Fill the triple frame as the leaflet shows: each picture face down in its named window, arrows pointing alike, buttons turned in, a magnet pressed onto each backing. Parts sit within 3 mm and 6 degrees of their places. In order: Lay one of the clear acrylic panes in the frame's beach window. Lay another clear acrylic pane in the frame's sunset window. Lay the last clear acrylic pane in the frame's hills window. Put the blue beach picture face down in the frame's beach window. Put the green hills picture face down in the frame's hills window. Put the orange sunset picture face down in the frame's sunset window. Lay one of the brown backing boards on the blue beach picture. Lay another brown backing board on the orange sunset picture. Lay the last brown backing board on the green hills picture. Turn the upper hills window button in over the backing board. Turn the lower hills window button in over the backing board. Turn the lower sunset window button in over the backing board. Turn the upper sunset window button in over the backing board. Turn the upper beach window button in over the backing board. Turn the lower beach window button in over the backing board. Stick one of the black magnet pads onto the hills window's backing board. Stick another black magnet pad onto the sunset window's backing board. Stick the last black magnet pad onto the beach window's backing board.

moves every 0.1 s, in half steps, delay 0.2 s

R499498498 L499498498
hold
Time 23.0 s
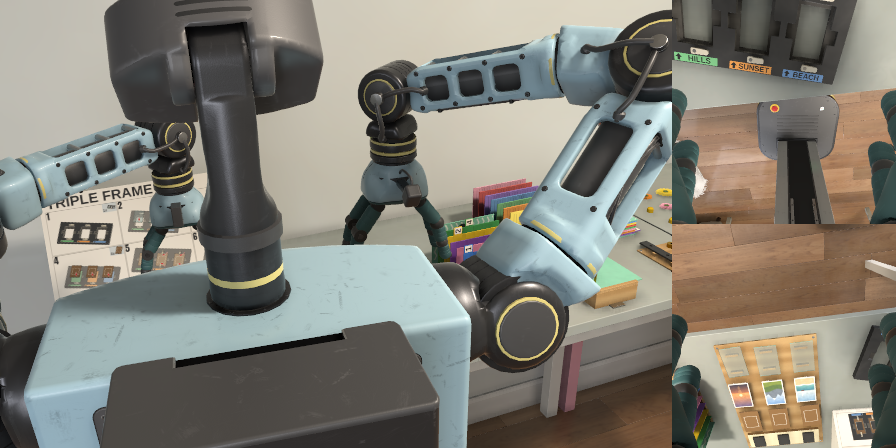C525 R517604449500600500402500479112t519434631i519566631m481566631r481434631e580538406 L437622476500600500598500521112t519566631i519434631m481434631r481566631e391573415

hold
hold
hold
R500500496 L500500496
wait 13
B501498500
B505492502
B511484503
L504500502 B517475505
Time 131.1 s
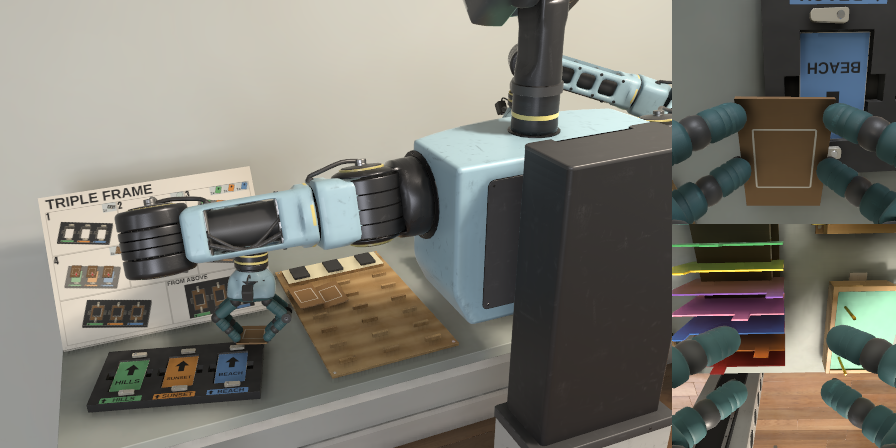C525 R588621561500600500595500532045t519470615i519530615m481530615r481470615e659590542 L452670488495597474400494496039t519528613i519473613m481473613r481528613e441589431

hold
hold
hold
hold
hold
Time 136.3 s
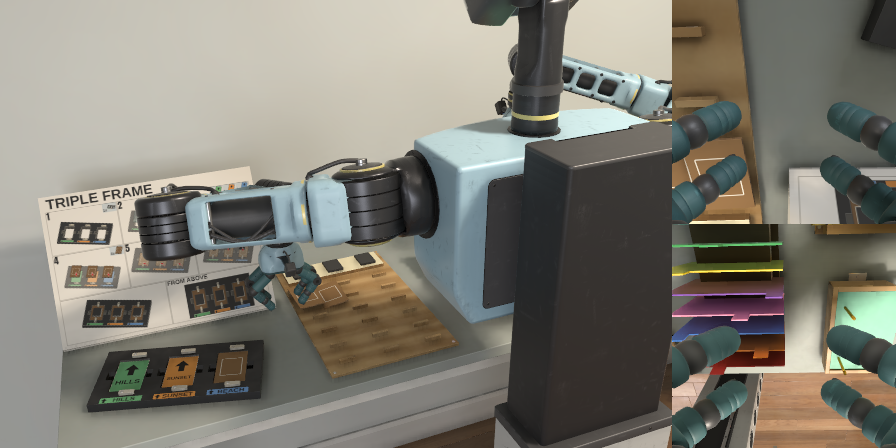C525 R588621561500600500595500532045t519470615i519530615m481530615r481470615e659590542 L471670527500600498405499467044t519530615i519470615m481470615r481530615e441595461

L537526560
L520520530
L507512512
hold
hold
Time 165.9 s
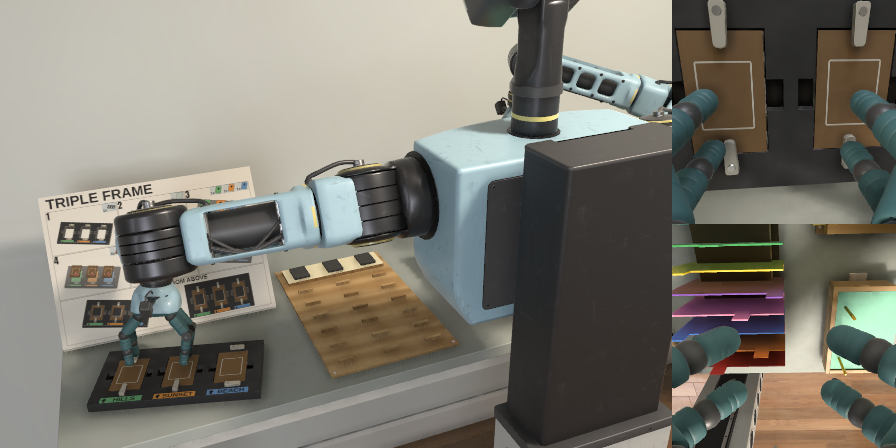C525 R588621561500600500595500532045t519470615i519530615m481530615r481470615e659590542 L414673490493597478400492496078t519547631i519453631m481452631r481547631e441590435

L506492499
L517488502
L540486514
L569488527
L593494541
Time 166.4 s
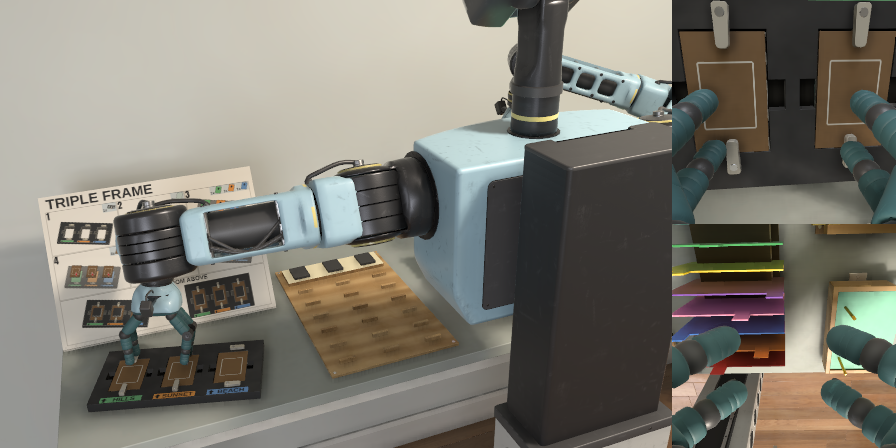C525 R588621561500600500595500532045t519470615i519530615m481530615r481470615e659590542 L414672490493597478400492496078t519547631i519453631m481453631r481547631e441590434

L603498547
L595506540
L576512532e495506531
L554510513
L535506501
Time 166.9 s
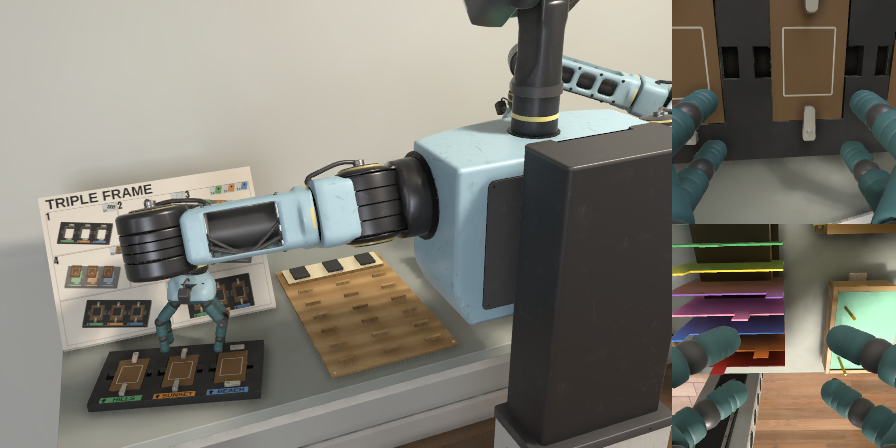C525 R588621561500600500595500532045t519470615i519530615m481530615r481470615e659590542 L431671498492597478400491496078t519547631i519453631m481453631r481547631e440592438

L526502485
L519500477
L512498470
L503498466
L495498468
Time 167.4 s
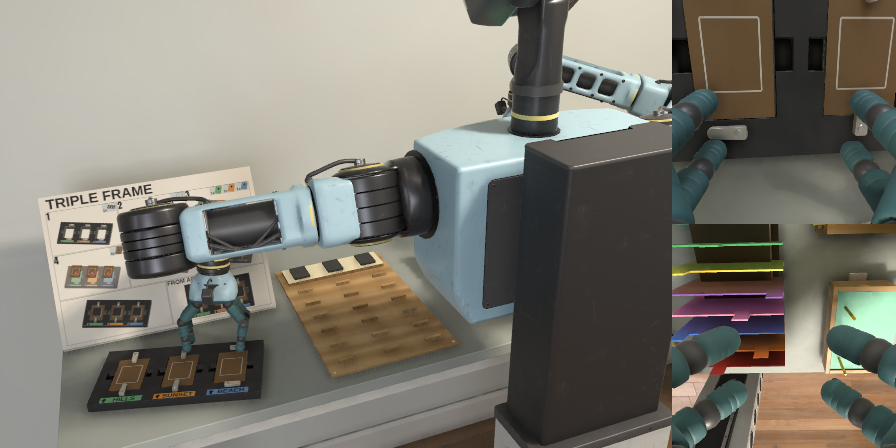C525 R588621561500600500595500532045t519470615i519530615m481530615r481470615e659590542 L438673497493597478400492496078t519547631i519453631m481453631r481547631e440591438

L490500471
L490500478
L492500486
L495498491
hold
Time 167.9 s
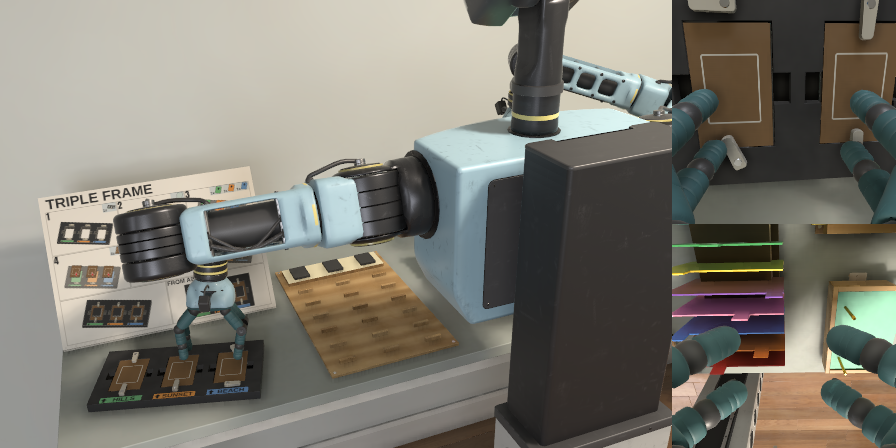C525 R588621561500600500595500532045t519470615i519530615m481530615r481470615e659590542 L437673492493597478400492496078t519547631i519453631m481453631r481547631e441589433

L499498498
hold
hold
hold
L506494499
L509488492
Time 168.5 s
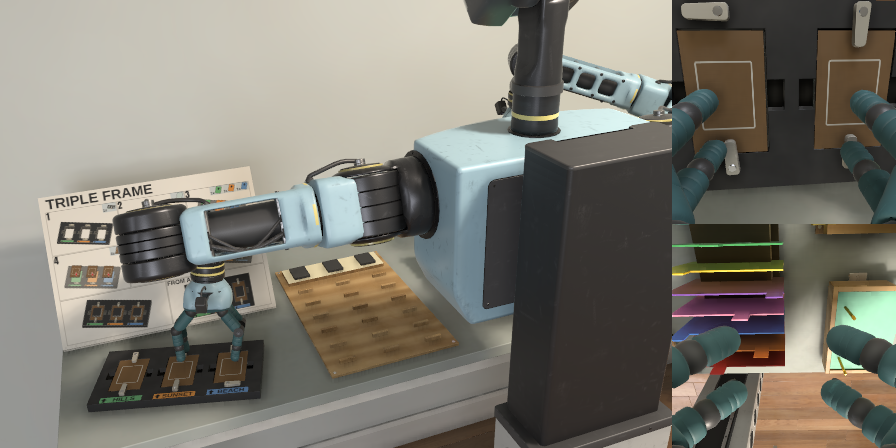C525 R588621561500600500595500532045t519470615i519530615m481530615r481470615e659590542 L436672491493597478400492496078t519547631i519453631m481453631r481547631e441589433

L509486460
L508488422
L506494386
L504500371
L504506382
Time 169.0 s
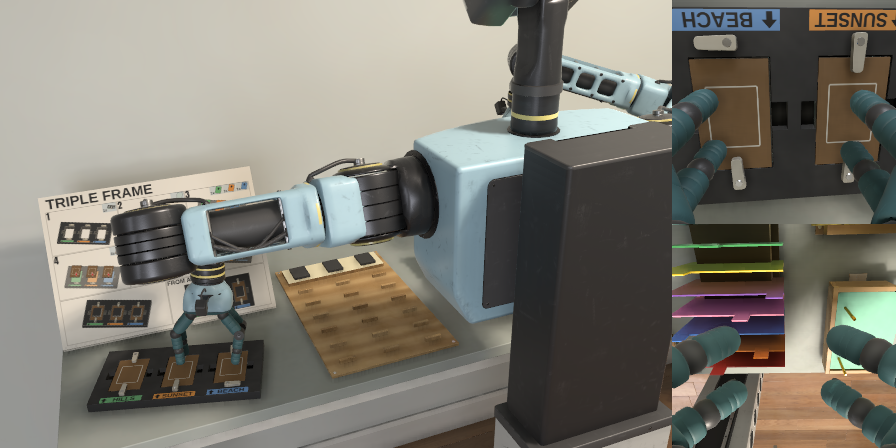C525 R588621561500600500595500532045t519470615i519530615m481530615r481470615e659590542 L437671482493597478400492496078t519547631i519453631m481453631r481547631e443586424

L504512407
L508510447
L511506480
L515504505
L514500520
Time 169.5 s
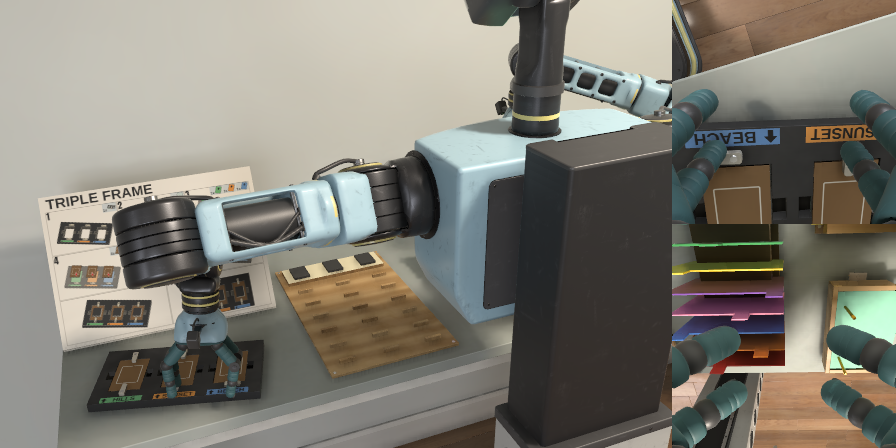C525 R588621561500600500595500532045t519470615i519530615m481530615r481470615e659590542 L438672466493597478400492496078t519547631i519453631m481453631r481547631e449580412

L507498528
L500498532
L494498529
L491500524m500499500
L488500516
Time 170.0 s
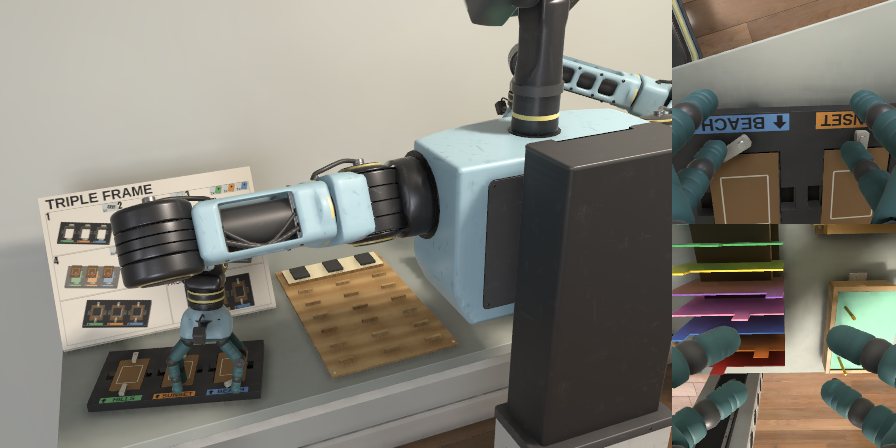C525 R588621561500600500595500532045t519470615i519530615m481530615r481470615e659590542 L439673471493597478400492496078t519547631i519453631m481453631r481547631e447582416

L490500510
hold
L497498502
hold
hold
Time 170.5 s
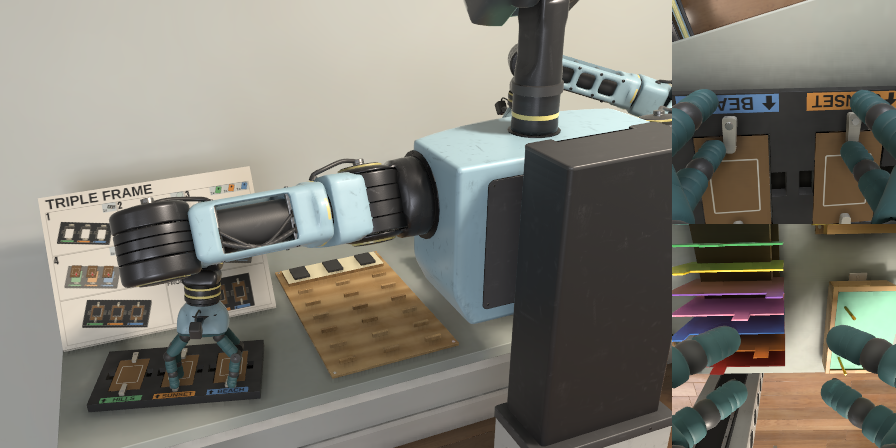C525 R588621561500600500595500532045t519470615i519530615m481530615r481470615e659590542 L437673473493597478400492496078t519547631i519453631m481452631r481547631e446583418

Lm500501500
hold
Lt500496498i500505496m500505497r500495496
L506494499t500490489i500514485m500513486r500486485
L512486500t500487486i500517483m500515485r500483483
L518472508t500485483i500515484m500515484r500486484
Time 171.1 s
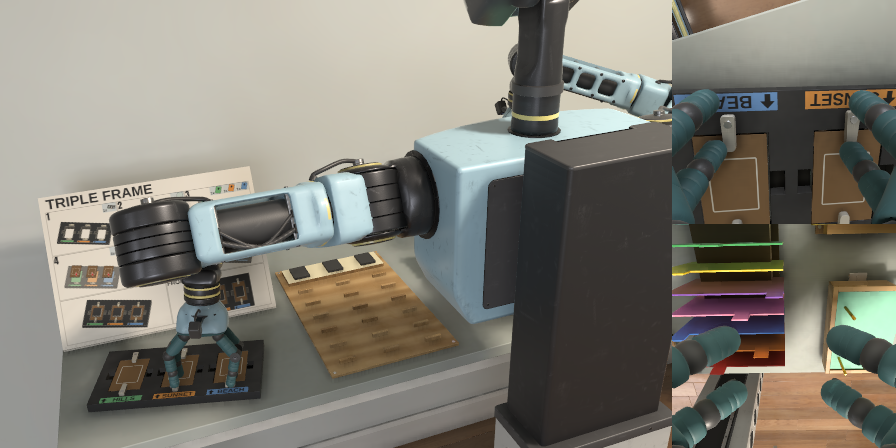C525 R588621561500600500595500532045t519470615i519530615m481530615r481470615e659590542 L437672473493597478400492496069t519543629i519458628m481457628r481542628e446583418

L526460522t500492492i500504496m500506495r500496496
L549454557502498499500t500498498i500502499m500503498r500498499
L574456591504496500500t500497497i500502497m500503496r500498497
L594466619506492499500t500499499i500503498m500502499r500498498
L605478633511488498500t500496498i500505497m500504498r500495497
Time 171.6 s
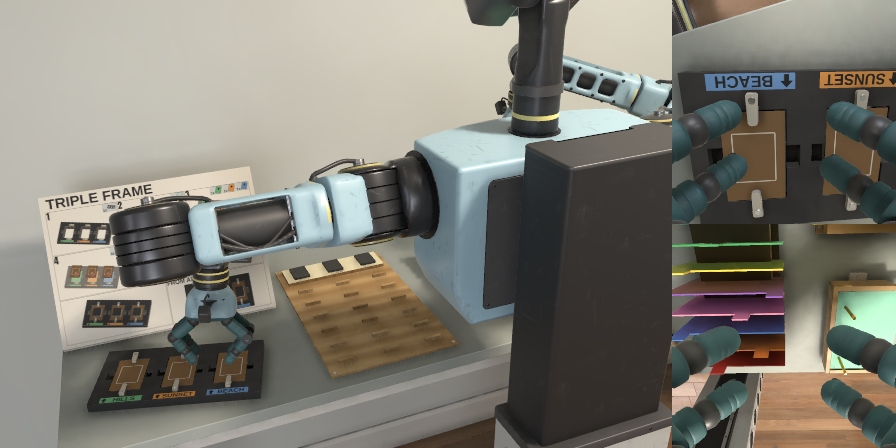C525 R588621561500600500595500532045t519470615i519530615m481530615r481470615e659590542 L444666480493597479400492495043t519530615i519471615m481470615r481529615e445584421

L608488639512484497500t500499498i500501498m500501498r500499498
L609494640516482495500t500499499i500501499m500501499r500498499e484542636
L608500643519480496500t500498498i500503498m500504497r500496498
L606502644519480496500t500500499i500500499m500500499r500500499
L601504647519480496500t500498498i500503498m500503498r500497498
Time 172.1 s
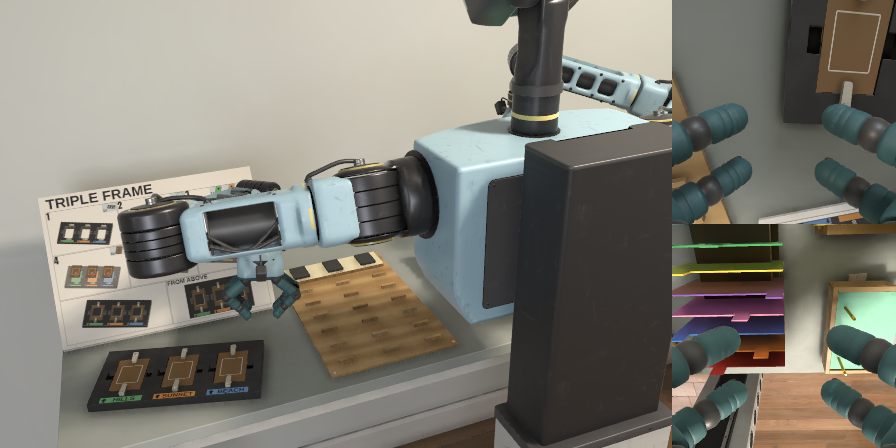C525 R588621561500600500595500532045t519470615i519530615m481530615r481470615e659590542 L464663508496599486401494485037t519527612i519474612m481474613r481526612e440593445

L596504650519480496500t500501500i500498500m500498500r500502500
L582504658519480496500
L563506665517482497500m500498500
L528508669e564516627
L492512666511492498500r500501500e569510615
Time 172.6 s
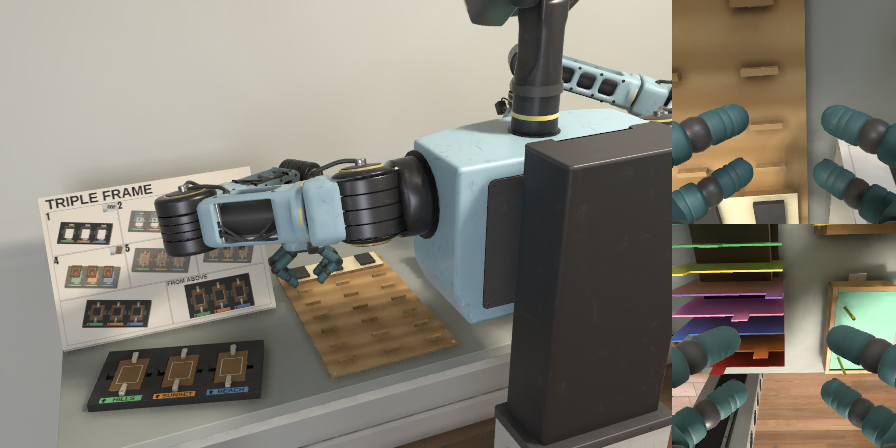C525 R588621561500600500595500532045t519470615i519530615m481530615r481470615e659590542 L480664535499600495404498473037t519527611i519474611m481474611r481526611e443598468

L455522651e569506599
L434532626
L441542585
L457544546
L478534517
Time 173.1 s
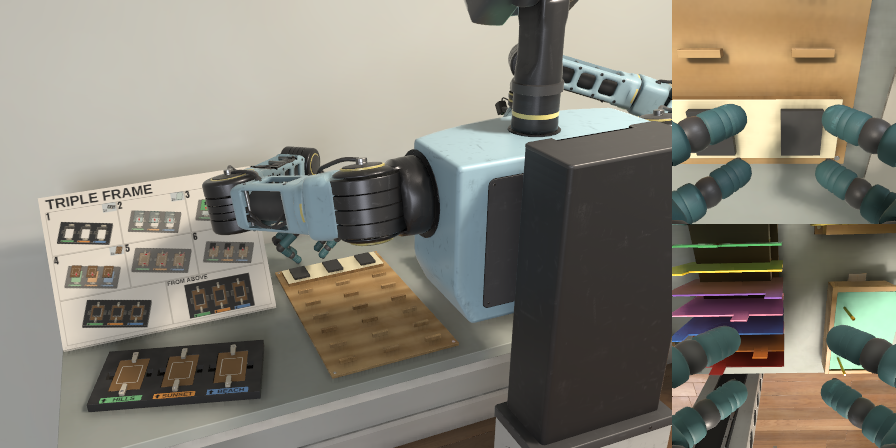C525 R589621562500600500595500532045t519470615i519530615m481530615r481470615e659589542 L477668565501600499405500468038t519527611i519473611m481473611r481527611e456601490

hold
hold
hold
hold
hold
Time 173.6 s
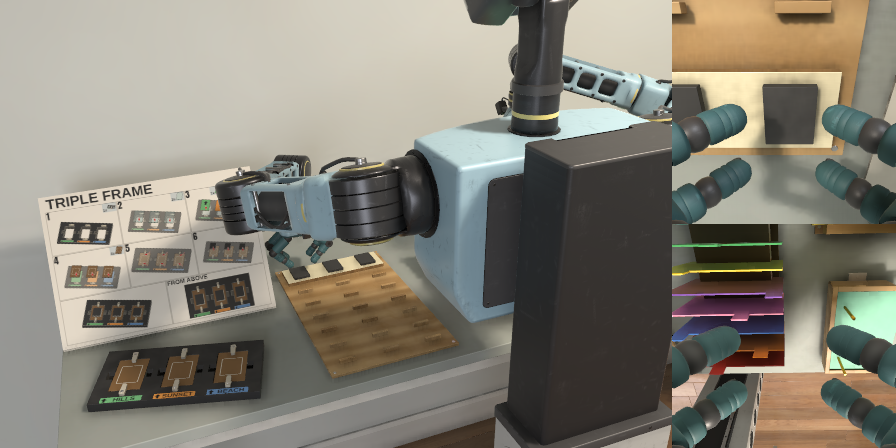C525 R589621561500600500595500532045t519470615i519530615m481530615r481470615e659589542 L473673569500600500405500468038t519527611i519473611m481473611r481527611e461603494

L499500498
hold
L498508497500498500500
L498518497
L498526497
L500530496500498500500
L501526497
L501520497
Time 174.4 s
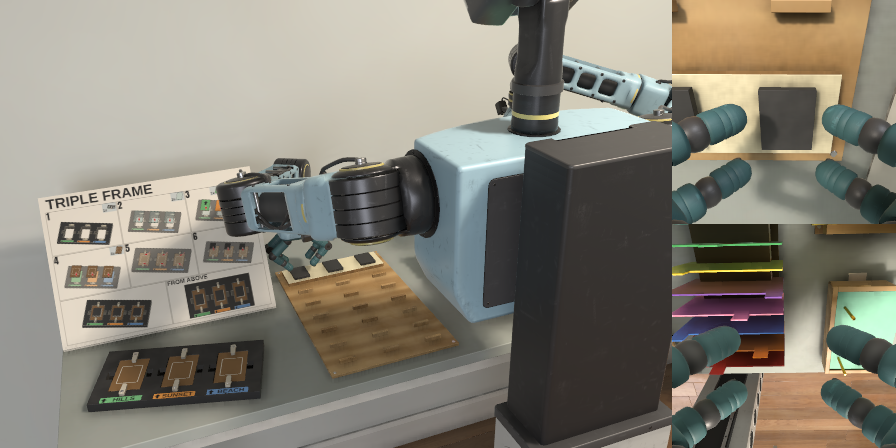C525 R589621561500600500595500532045t519470615i519530615m481530615r481470615e659589542 L472676569500600500406500467038t519527611i519473611m481473611r481527611e461605494

hold
hold
hold
L501500497
hold
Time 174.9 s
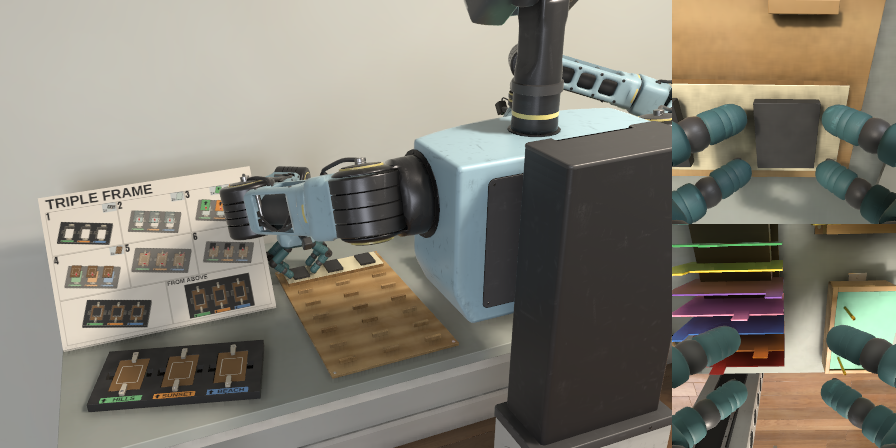C525 R589621561500600500595500532045t519470615i519530615m481530615r481470615e659589542 L472679569500600500406500467038t519527611i519473611m481473611r481527611e462606494

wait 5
L498502497t500490498i500510498m500510498r500490498
hold
L498504497
Lt500494499i500506499m500506499r500494499
L500504496t500497498i500503498m500504498r500497498
Lt500496497i500506496m500506496r500495496
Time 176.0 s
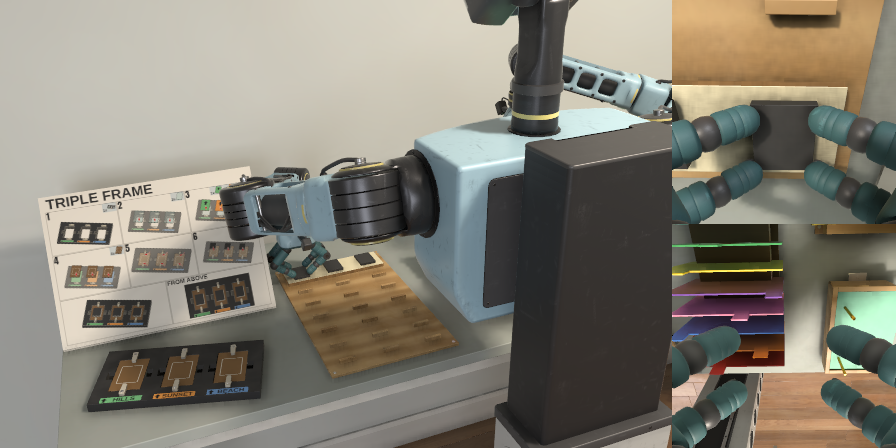C525 R589621561500600500595500532045t519470615i519530615m481530615r481470615e659589542 L472680568500600500406500467024t519520610i519480610m481480610r481520610e462606494

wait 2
Li500505497r500495497
hold
L501502497
L501496497
L501486497
L502470496
L506452494
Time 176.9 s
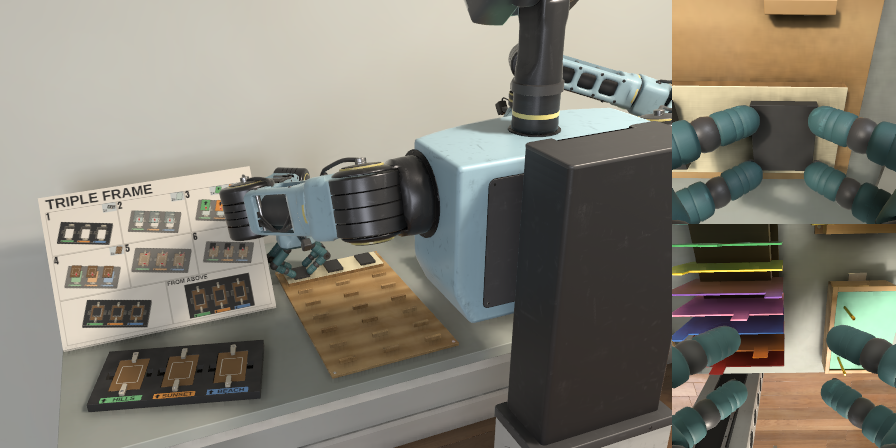C525 R589621561500600500595500532045t519470615i519530615m481530615r481470615e659590542 L472680568500600500406500467024t519520610i519480610m481480610r481520609e462606494

L519438477
L533430453
L549436416e446472446
L555450383
L548466355
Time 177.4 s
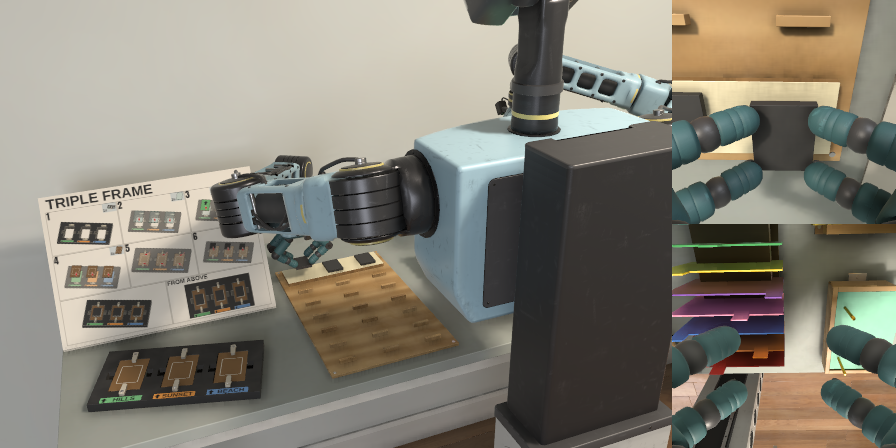C525 R589621562500600500595500532045t519470615i519530615m481530615r481470615e659589542 L474671566500600500406500467024t519520610i519480610m481480610r481520609e458603492

L531478341
L498486337
L464490343495504499500
L433494352492506498500
L409498363487510498500
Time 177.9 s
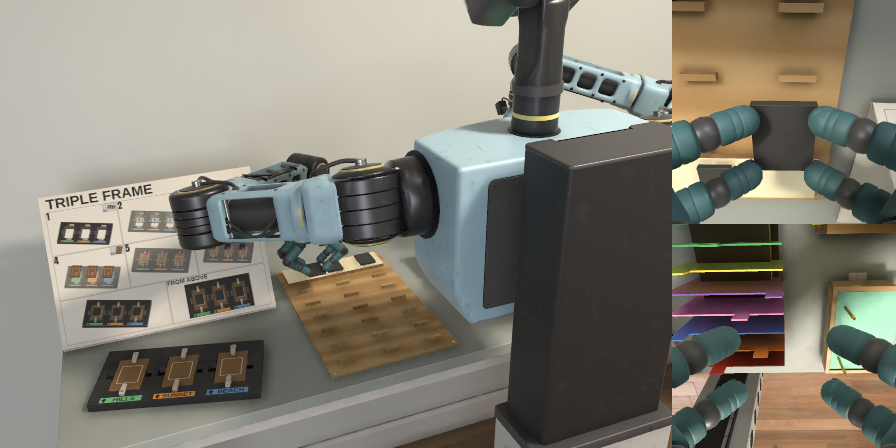C525 R589621561500600500595500532045t519470615i519530615m481530615r481470615e659590542 L481664538500600501406500467024t519520610i519480610m481480610r481520609e443599467

L390500374485514497500
L377502384482516497500
L369504393482518497500
L364504401482518497500
L359506408482518497500
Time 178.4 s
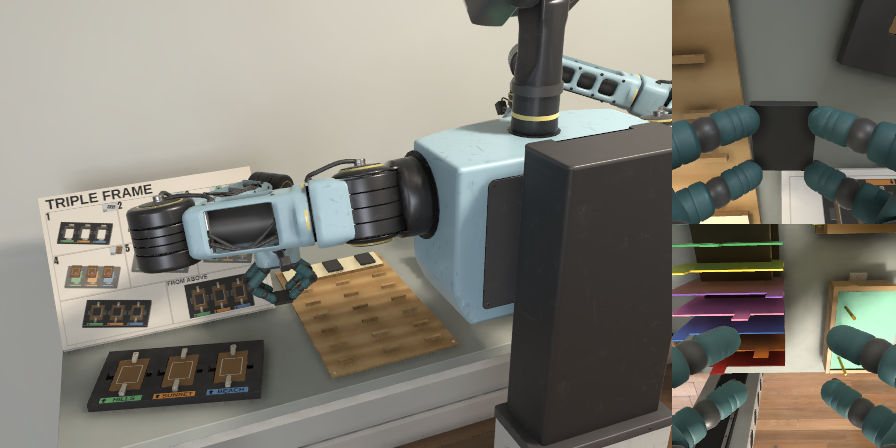C525 R588621561500600500595500532045t519470615i519530615m481530615r481470615e659590542 L465664514501600495404500473024t519520610i519480610m481480610r481520609e440593446

L355508413483518498500
L352510417483518498500
L352512419483518498500
L351516422486516499500
L351520427488514500500
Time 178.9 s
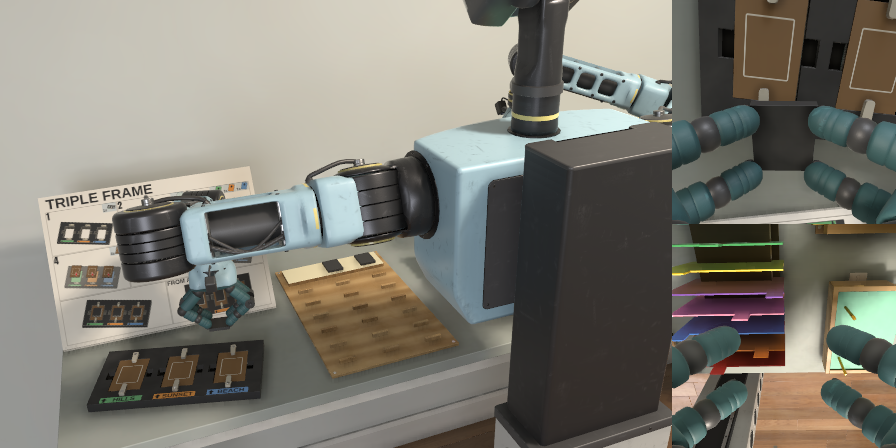C525 R588621561500600500595500532045t519470615i519530615m481530615r481470615e659590542 L435665495503598482401500486024t519520610i519480610m481480610r481520609e441588431

L358526430
L371530436
L400534451497502502500
L433532467
L464522482
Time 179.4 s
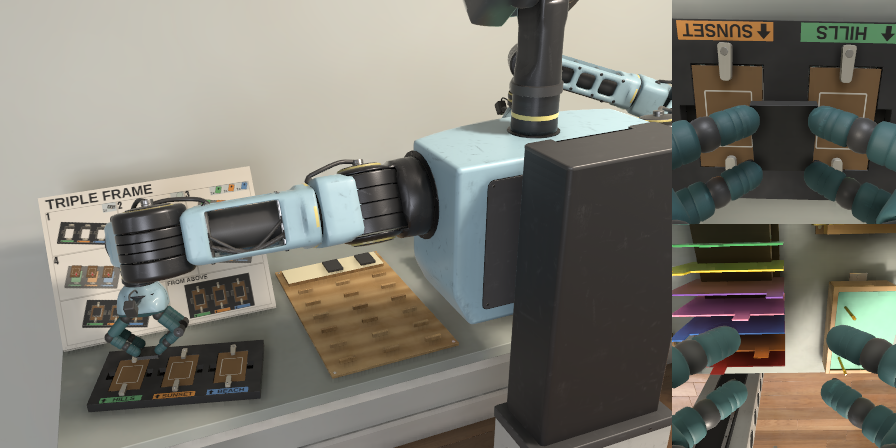C525 R588621561500600500595500532045t519470615i519530615m481530615r481470615e659590542 L407670482503597477400501493024t519520610i519480610m481480610r481520609e441589432

L484512493
hold
hold
hold
L502498499501500502500
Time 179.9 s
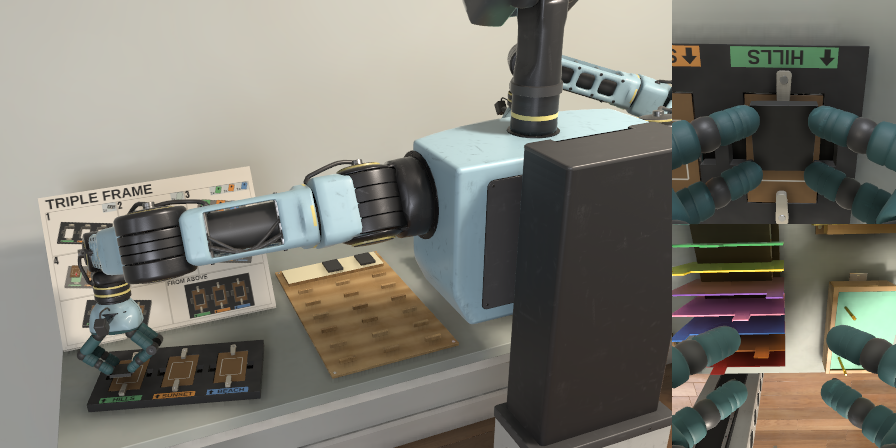C525 R588621561500600500595500532045t519470615i519530615m481530615r481470615e659590542 L401674479502597475400501494024t519520610i519480610m481480610r481520609e441591434

hold
L502500503508500502500
L501504513520500502500
L500510521530500504500
L501514525536500502500
L500518521534500503500
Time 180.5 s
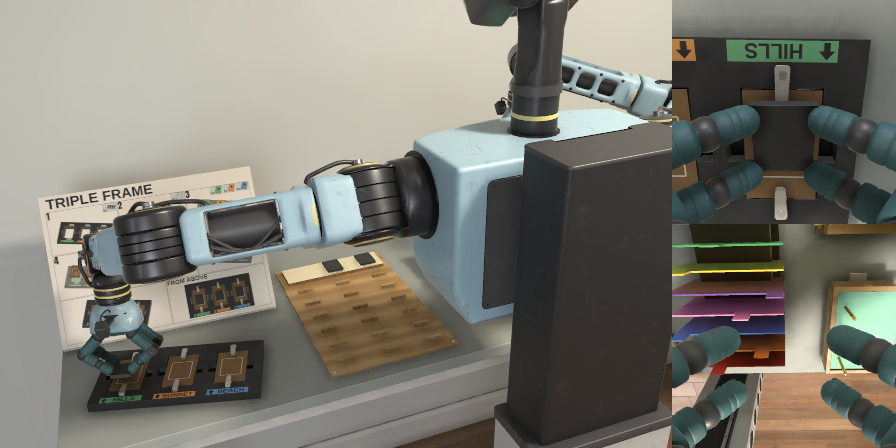C525 R588621561500600500595500532045t519470615i519530615m481530615r481470615e659590542 L401675481501599483400500494024t519520610i519480610m481480610r481520609e441590432

L501518513529500502500
L501518506
L504516502
L503514501504500500500
L503516501
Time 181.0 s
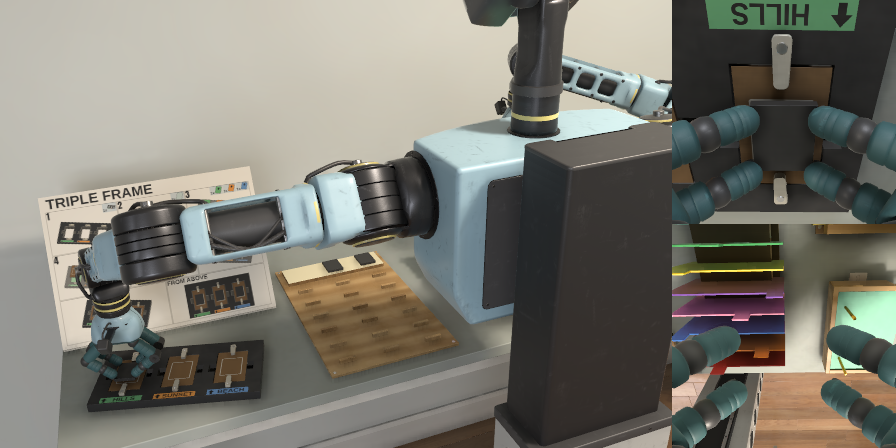C525 R588621561500600500595500532045t519470615i519530615m481530615r481470615e659590542 L400679484500600500400500494024t519520610i519480610m481480610r481520609e442588429

L502516499
L502518499
hold
hold
hold
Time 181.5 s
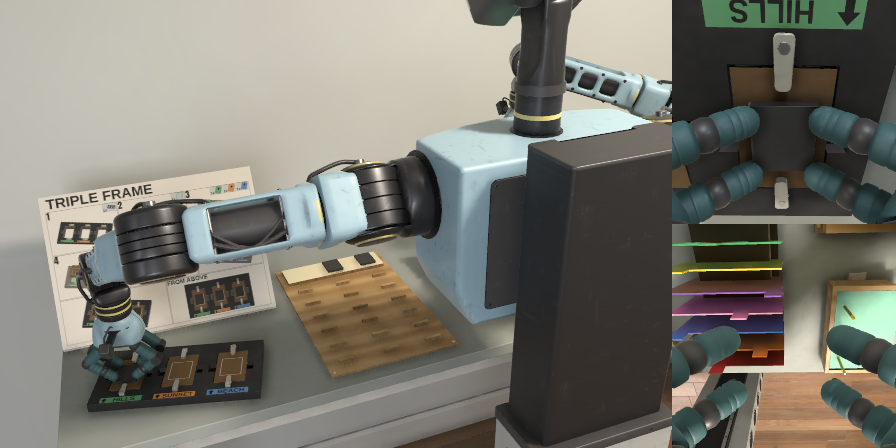C525 R589621561499600500595500532045t519470615i519530615m481530615r481470615e659590542 L401680484500600501400500493024t519520609i519480609m481480609r481520609e442589430

hold
L502514499
L502508499
L502504499
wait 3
L502504499t500497499i500504498m500504498r500496498
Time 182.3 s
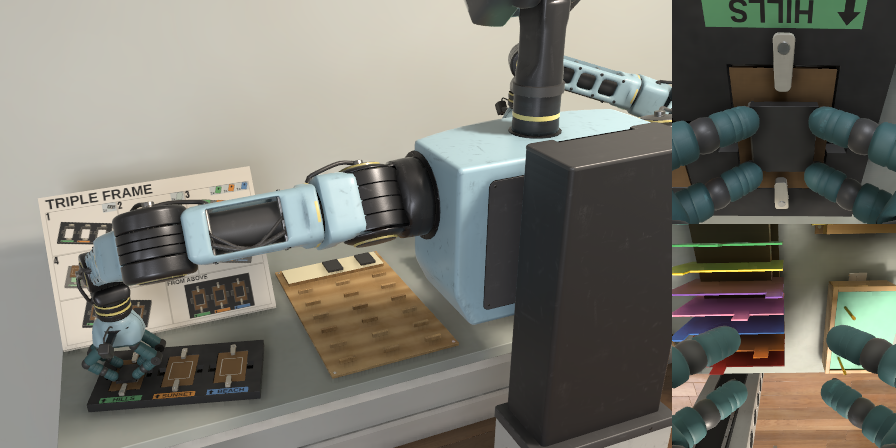C525 R588621561500600500595500532045t519470615i519530615m481530615r481470615e658590542 L401680484500600501400500494024t519520609i519480609m481480609r481520609e442589430

L502500499t500499500i500501500m500501500r500499500
L502498499t500501500i500499500m500499500r500501500
L502492499t500504500i500497500m500496500r500504500
L502484499t500505501i500495501m500495501r500505501
L502476499t500506502i500494502m500494502r500506502
L502470499t500504502
L502468496i500497502
L501474497
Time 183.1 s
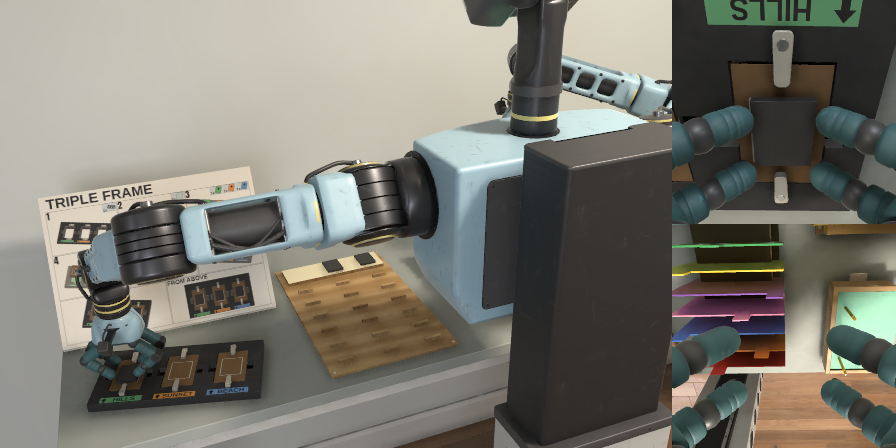C525 R588621561500600500595500532045t519470615i519530615m481530615r481470615e659590542 L400678484500600501400500494032t519525610i519476609m481476610r481524610e442588429

L502484499
hold
hold
hold
hold
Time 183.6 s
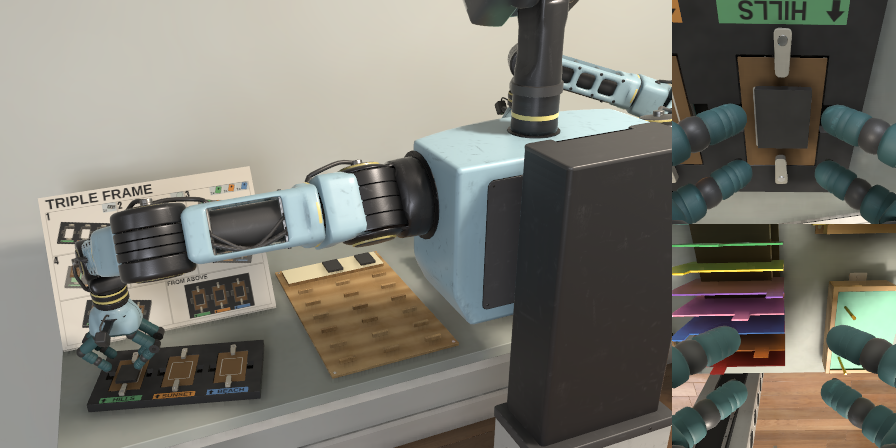C525 R588621561500600500595500532045t519470615i519530615m481530615r481470615e659590542 L400674484500600501400500494037t519527611i519473611m481473611r481526611e442587428

hold
L504498500
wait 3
L516486507
L534474519
L572466541
L607464561
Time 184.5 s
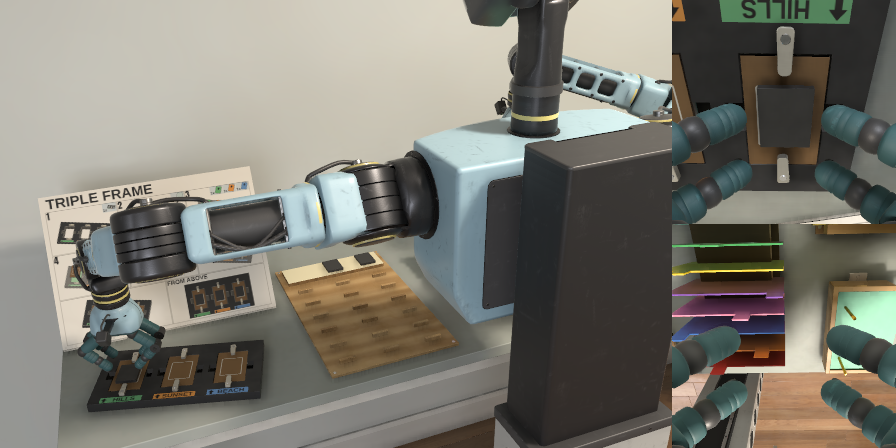C525 R588621561500600500595500532045t519470615i519530615m481530615r481470615e659590542 L402673485500600501400500494037t519527611i519473611m481473611r481526611e442586427

L635470577500496500500
L647476586500494500500
L653482589500492500500
L654486591502490499500
L655490593501488497500
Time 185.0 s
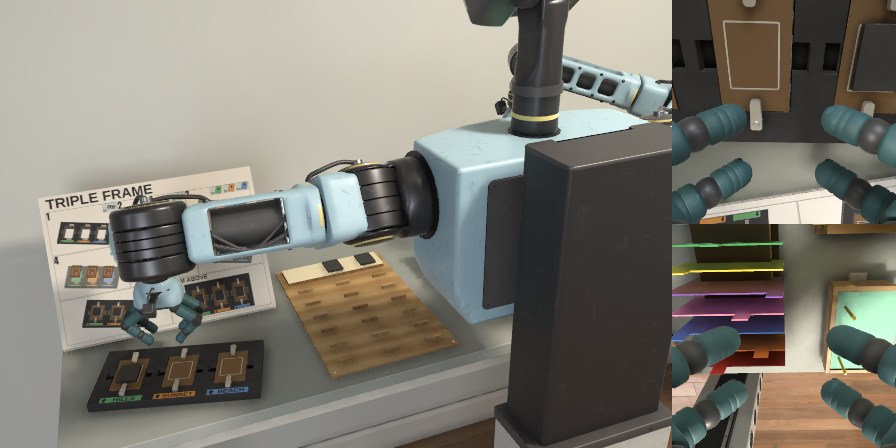C525 R588621561500600500595500532045t519470615i519530615m481530615r481470615e659590542 L420668496499600500400499492037t519527611i519473611m481473611r481526611e442586427

L655492593501486497500
L654494594501486497500e492544597
L654496594502486499500
L650496596502486499500
L650498596500486500500
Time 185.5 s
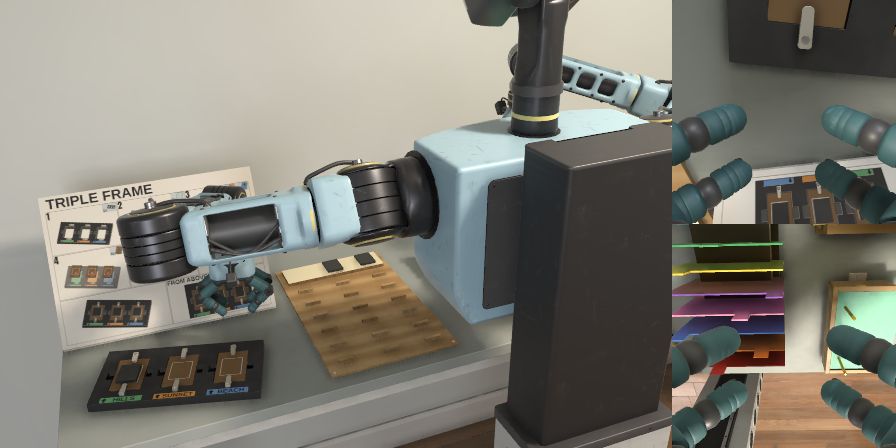C525 R588621561500600500595500532045t519470615i519530615m481530615r481470615e659590542 L450666514500600500401500484037t519527611i519473611m481473611r481526611e440593440

L648498599500486500500
L645500603500488500500
L637500613502488499500e565536648
L621502622502488499500e577526645
L587502639502490499500
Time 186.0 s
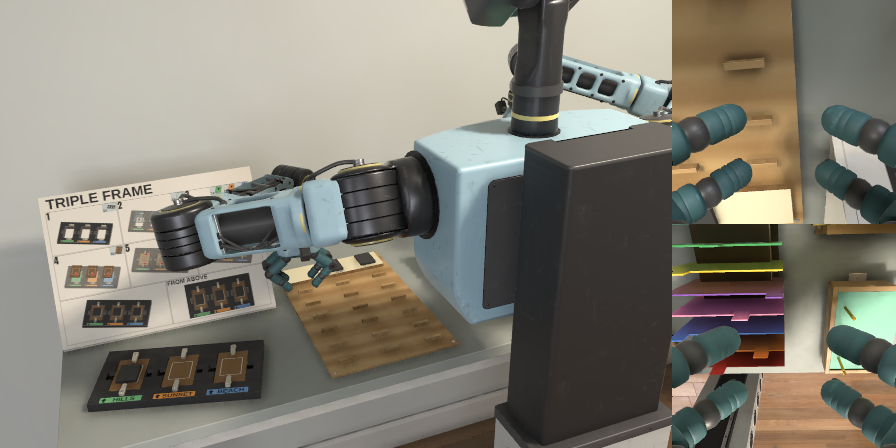C525 R588621561500600500595500532045t519470615i519530615m481530615r481470615e659590542 L481666536499600500403499474037t519527611i519473611m481473611r481526611e446604472

L547506653502492499500
L510512654502494499500
L484524641
L477534601
L481538559
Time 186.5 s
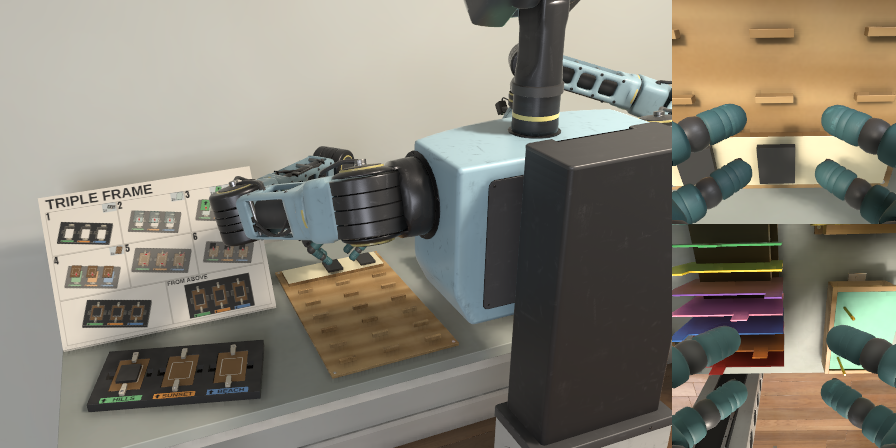C525 R589621562500600500595500532045t519470615i519530615m481530615r481470615e659590542 L494667561500600499405499469037t519527611i519473611m481473611r481526611e461606493

L487530526
hold
hold
hold
hold
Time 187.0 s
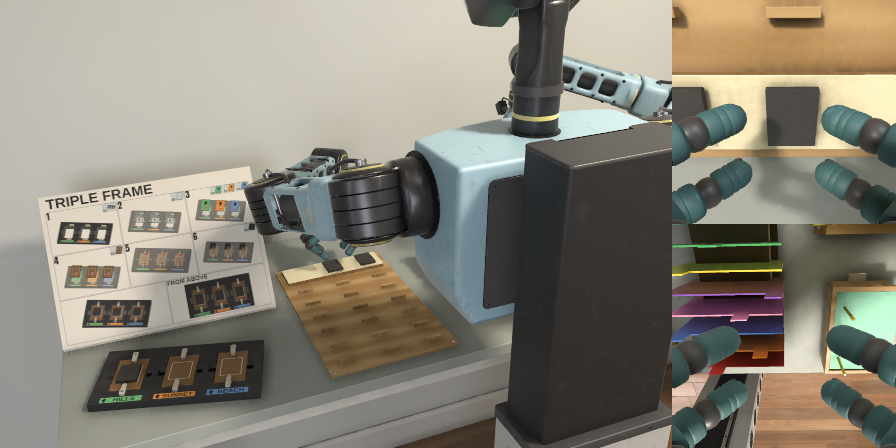C525 R589621561500600500595500532045t519470615i519530615m481530615r481470615e659590542 L492673575500600499405500468037t519527611i519473611m481473611r481526611e471607502

hold
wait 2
L496500498
L495500496
hold
hold
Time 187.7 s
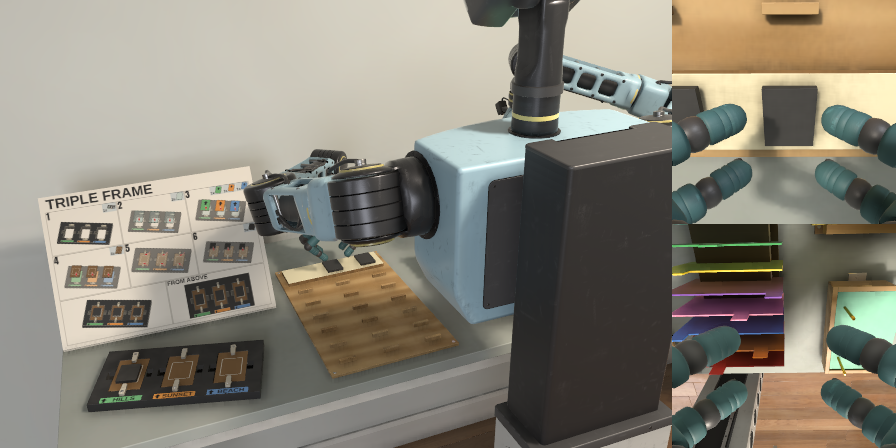C525 R589621561500600500595500532045t519470615i519530615m481530615r481470615e659590542 L491673575500600500405500468037t519527611i519473611m481473611r481526611e471608502

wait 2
L498508497
L495516496500498500500
L495526496
L496528498
L499526498
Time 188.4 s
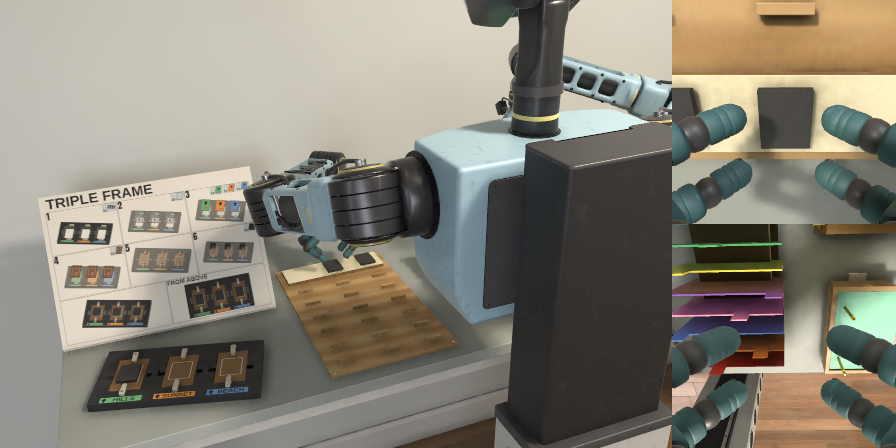C525 R589621561500600500595500532045t519470615i519530615m481530615r481470615e659590542 L491675575500600500405500468037t519527611i519473611m481473611r481526611e471608501

L501520497
L501512497
hold
hold
hold
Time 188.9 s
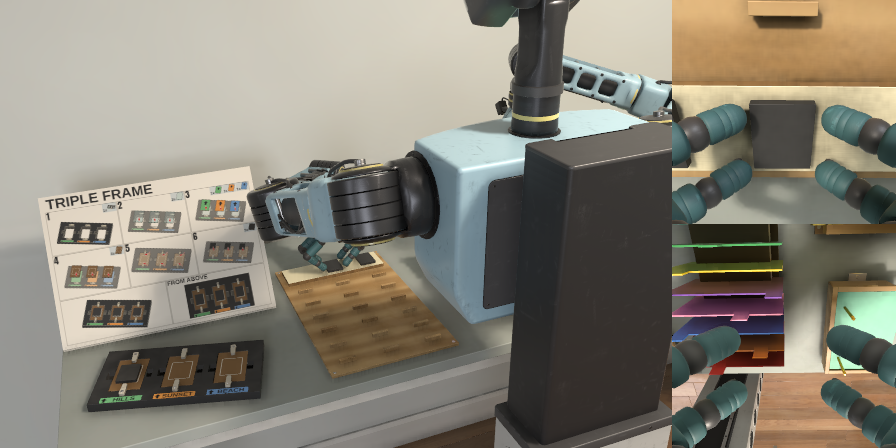C525 R589621562500600500595500532045t519470615i519530615m481530615r481470615e659590542 L490679575500600500406500467037t519527611i519473611m481473611r481526611e472610501

L499500498t500496498i500504498m500504498r500496498
L499502498t500490498i500510498m500510498r500490498
L501504497t500490498m500510498
Lt500494499i500506499m500506499r500494499
Lt500499500i500506499m500505500
Lt500498498i500503498m500503498r500497498
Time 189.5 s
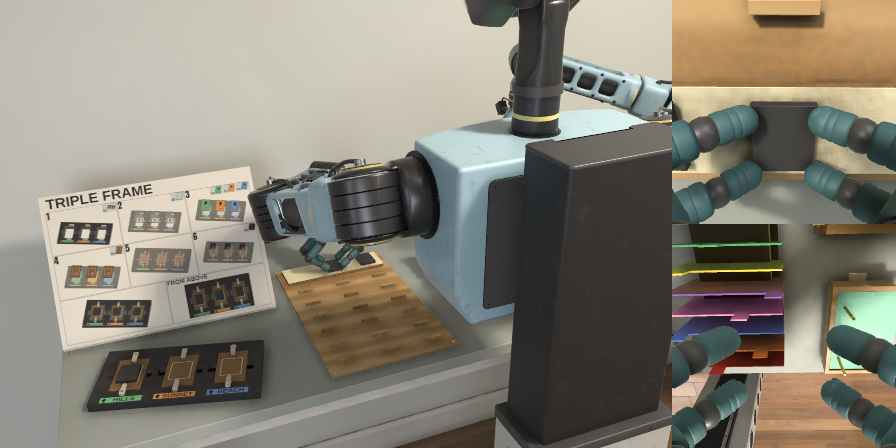C525 R589621561500600500595500532045t519470615i519530615m481530615r481470615e659590542 L490680575500600500406500467024t519520610i519480610m481480610r481520610e473610501

L498504497t500496498i500505497m500505497r500495497
Lt500496497
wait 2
L498496497
L500486496
L501470497
L503452494
L502440467e460476479
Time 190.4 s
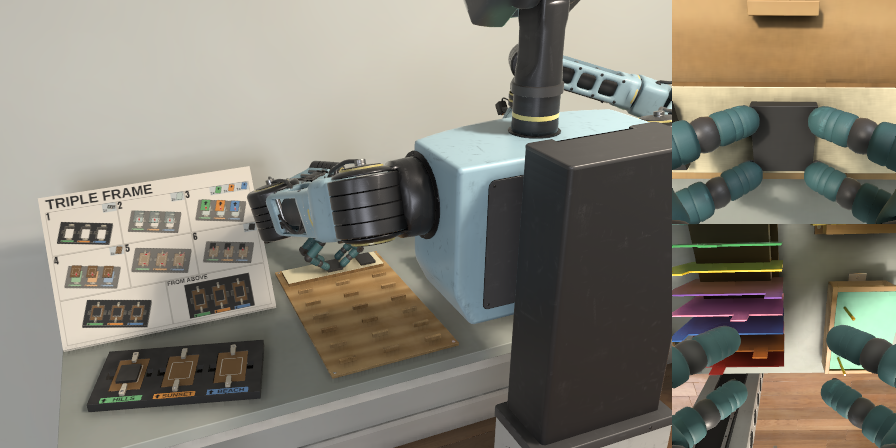C525 R589621562500600500595500532045t519470615i519530615m481530615r481470615e659590542 L490678575500600500406500467024t519520609i519480609m481480609r481520609e472610501

L496434433e432476454
L483440390e404478422
L471452358
L456466336
L443478330
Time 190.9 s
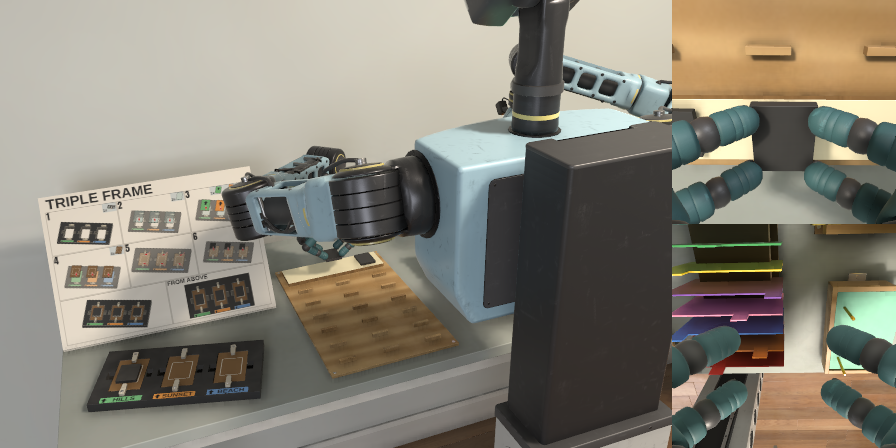C525 R589621562500600500595500532045t519470615i519530615m481530615r481470615e659590542 L489667562499600501406500467024t519520609i519480609m481480609r481520609e458606491

L429486333495504499500
L416492338489508497500
L403498348484514496500
L391502355479518496500
L383506362477522497500
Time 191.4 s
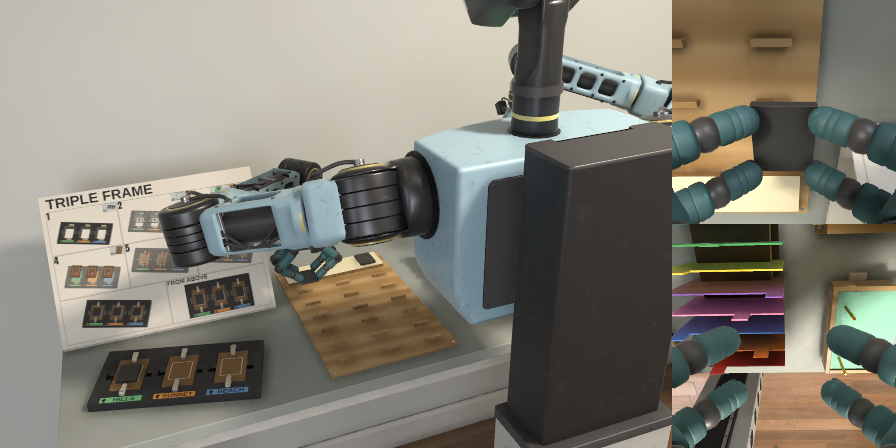C525 R589621561500600500595500532045t519470615i519530615m481530615r481470615e659590542 L475664531500600498404500470024t519520609i519480609m481480609r481520609e443601462

L376508366477522497500
L372510371477524497500
L367512374477522497500
L366514376479520496500
L367518378482518497500
